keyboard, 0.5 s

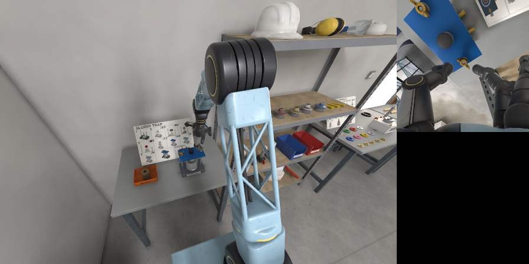R 14 627 680, 0 100 1, 37 -1 93, 39, tips 0 -32 175, 30 113 166, 0 30 178, -30 114 166. Camera 1657, 0 61 79, 100 0 0

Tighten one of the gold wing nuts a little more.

> a48 r41 s15 q19 z32 thumb 0 -11 0 index 0 6 -5 middle 0 12 0 ring 0 8 -7
